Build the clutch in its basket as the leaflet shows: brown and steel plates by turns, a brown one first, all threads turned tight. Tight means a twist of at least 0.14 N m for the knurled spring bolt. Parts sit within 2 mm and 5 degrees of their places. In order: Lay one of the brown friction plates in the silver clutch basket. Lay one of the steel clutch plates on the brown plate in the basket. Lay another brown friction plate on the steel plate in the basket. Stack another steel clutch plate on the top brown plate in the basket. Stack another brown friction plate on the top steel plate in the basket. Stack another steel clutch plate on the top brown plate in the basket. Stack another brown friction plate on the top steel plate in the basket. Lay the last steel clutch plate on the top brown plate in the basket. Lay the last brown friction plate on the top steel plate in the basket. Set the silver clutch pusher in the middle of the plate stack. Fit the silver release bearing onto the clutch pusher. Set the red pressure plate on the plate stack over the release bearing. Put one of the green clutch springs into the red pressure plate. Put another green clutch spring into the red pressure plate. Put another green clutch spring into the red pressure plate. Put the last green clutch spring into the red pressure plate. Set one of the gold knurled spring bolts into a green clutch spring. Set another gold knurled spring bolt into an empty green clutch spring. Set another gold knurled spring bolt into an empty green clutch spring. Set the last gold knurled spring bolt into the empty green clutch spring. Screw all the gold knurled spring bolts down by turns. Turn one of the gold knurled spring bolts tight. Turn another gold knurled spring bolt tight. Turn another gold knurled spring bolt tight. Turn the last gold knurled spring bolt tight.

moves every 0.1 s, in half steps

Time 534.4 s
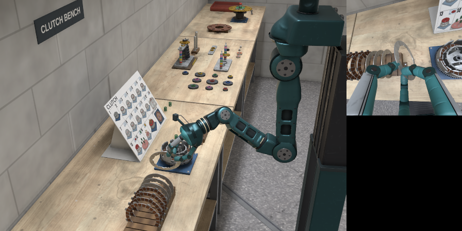C528 R497717586437578508563544565013t500479653i502501643m482511653e602710579

R513488546540496497500
R515488547540496497500
R515488550538496496500
R514490552539496494500
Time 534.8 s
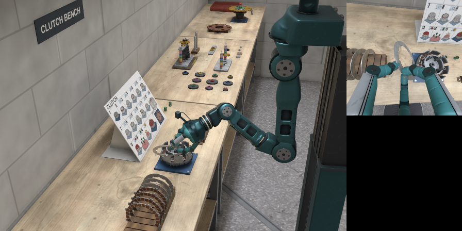C528 R500715595438574526561525575013t500479653i502501643m482511653e601710579

R514490552541496495500
R516492553541496495500
R516496553539496494500
R514500552539496494500
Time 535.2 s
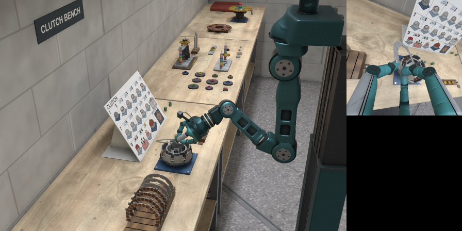C528 R503713608440565546559498581013t500479653i502501643m482511653e602710579

R514508552539496494500
R514518549538494493500
R513530542538492493500
R514544533538490493500
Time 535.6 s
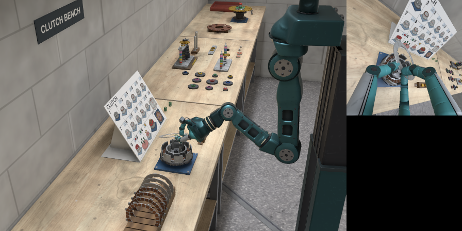C528 R506716619440553559555474579013t500479653i502501643m482511653e605709576

R517554525535490494500
R518552516528490494500
R516540508519492496500
R508522503
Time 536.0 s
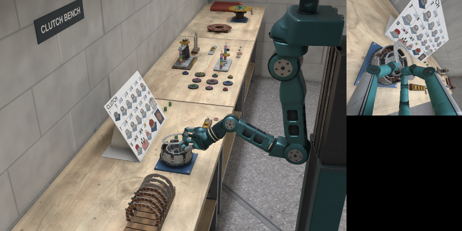C528 R509726623437543565548456576013t500479653i502501643m482511653e613708573

R502508501
R500502500500500500500
R500500500
hold
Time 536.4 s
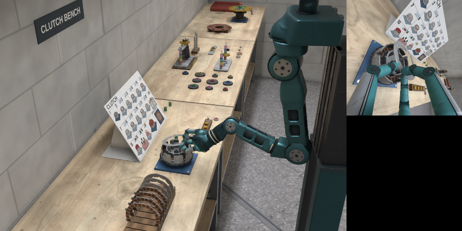C528 R509727623437542565548455575013t500479653i502501643m482511653e613707573

hold
hold
R502512501502496501500
R502522501503494502500
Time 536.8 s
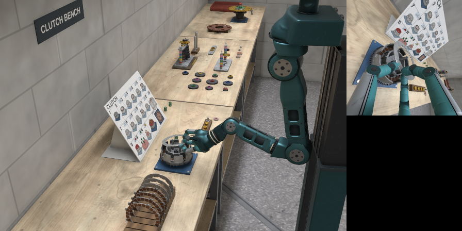C528 R509729623436542564547455576013t500479653i502501643m482511653e613707572

R503520499
hold
hold
hold
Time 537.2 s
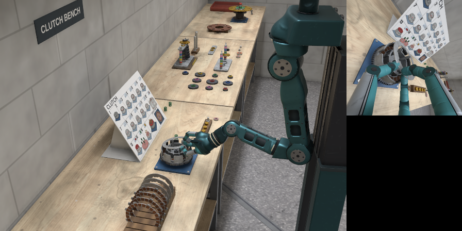C528 R509730623435541564546454576013t500479653i502501643m482511653e614707572

R497500501 B499500500
R492500502 B496500500
R484498502 B493500500
R480498501 B489500500
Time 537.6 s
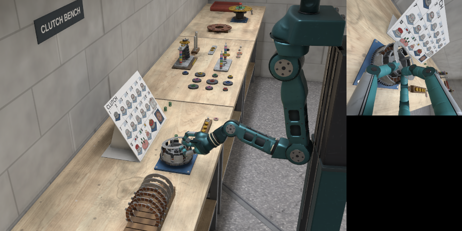C528 R509730623435541564546454576013t500479653i502501643m482511653e614707572

R479498503 B487500500
R478500505 B487500500
R481498504 B489500500
R483500501 B492500500
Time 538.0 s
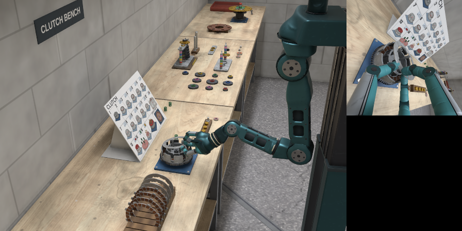C528 R510730623435541564546454576013t500479653i502501643m482511653e615708574

R488500500 B495500500
hold
R499500502
hold
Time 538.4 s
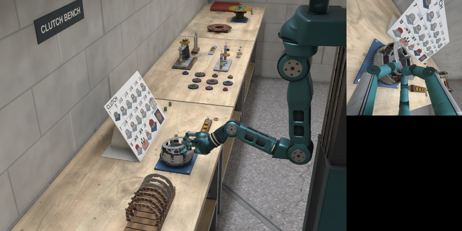C528 R509730623435541564546454576013t500479653i502501643m482511653e615709574

hold
R500500500
R500506500
R499512502501498503500
R499518502
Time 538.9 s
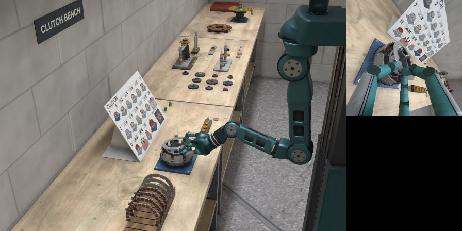C528 R509731623435541564546454576013t500479653i502501643m482511653e615709574

R500522500
R500518500
R501514498
R500506500
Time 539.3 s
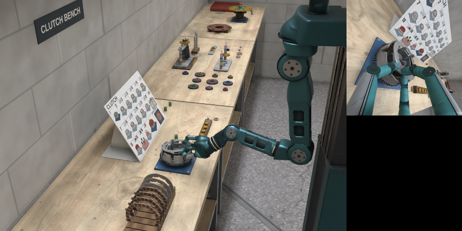C528 R509735623434540564546455576013t500479653i502501643m482511653e616709574

hold
R500500500
hold
Ri491495493
Rt500501500i497498498m501500500
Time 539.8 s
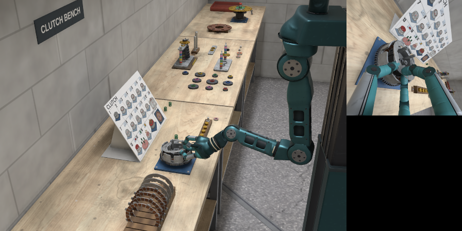C528 R509735623434540564546455576013t500479653i502501643m482511653e616709574

R500498500t500499500i501500500m499500500
R503496499
hold
R503498495496500495500i498499499
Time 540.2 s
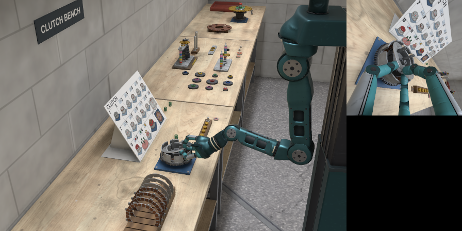C528 R509735623434541563546455576016t500478654i504502644m481511653e616709574

R503498495490502489500t500501500
R506498494482502484500
R506498494478502479500i497499498
R506498494476502475500m501499499
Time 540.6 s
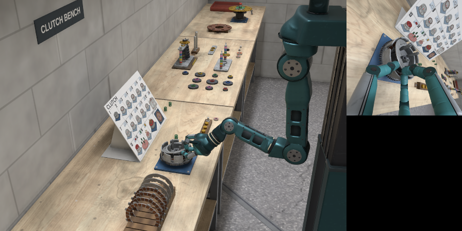C528 R511735622440554559542458581015t500478654i502501643m480511653e612709575

R506498494476502475500i499500499
R507498493476502475500
R506500494476502475500t500501499i505503504m501499500
R505506496480502480500i510506507
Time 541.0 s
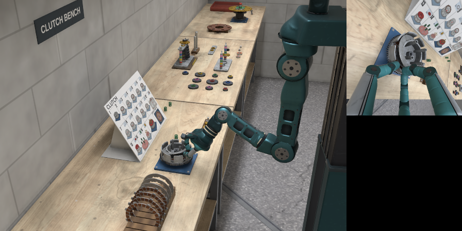C528 R512735620453574548536467587014t500479653i504502644m482510653e602710580

R502512497485502486500t500501499i511507508
R502522497491500492500i509505506m501499500
R501526498t500501500i506503504
R501522498500500500500i507504504
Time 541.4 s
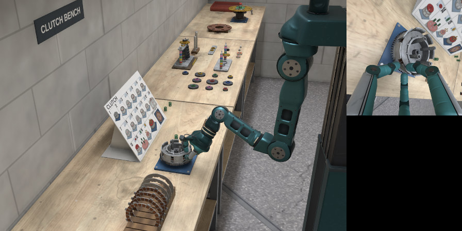C528 R513740619457579544534470589020t500480653i513508651m483510653e599710581

R500512500
R500504500
R500502500
hold
hold
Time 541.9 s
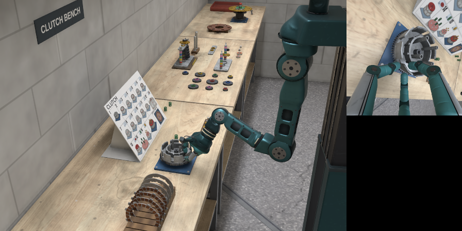C528 R513741619457579544535469589022t500481653i517510653m483510653e600710581

hold
R502480494
R502460482
R494452451497498498500
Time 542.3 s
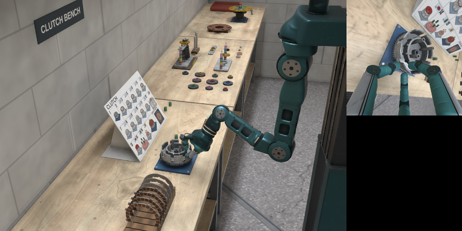C528 R513736617457579544535469589022t500481653i517510653m483510653e600710581

R484458421496496495500
R474468403495496492500
R469476397495496492500
R464480396495498492500
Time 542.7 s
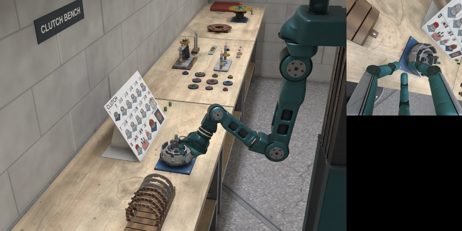C528 R508730597460582540531470590022t500481653i517510653m483510653e595710581

R463482398495500492500
R462486397495504492500
R462486397496504495500
R460486396498504496500
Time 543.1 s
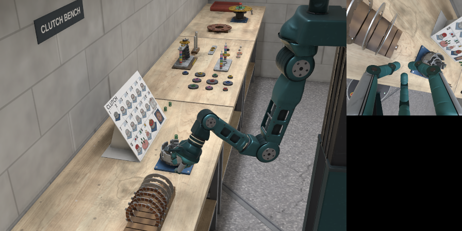C528 R501727576465585540532471590022t500481653i517510653m483510653e583708578

R462486397499506494500
R463486395499506494500
R463484395499506497500
R462482397501506498500
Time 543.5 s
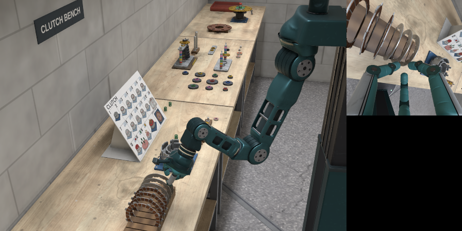C528 R493724554470586542535469589022t500481653i517510653m483510653e571703569

R463480398501506498500
R463480398503506499500
R463482398503508499500
R458488402504506498500
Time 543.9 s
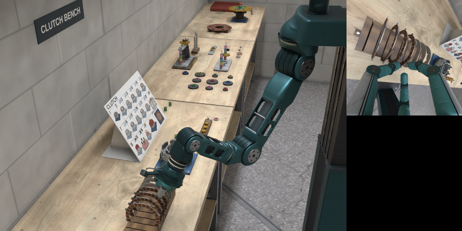C528 R486720533473585545539467586022t500481653i517510653m483510653e560695555

R458496414505506496500
R465506437505504496500
R473512461503502495500
R485510483
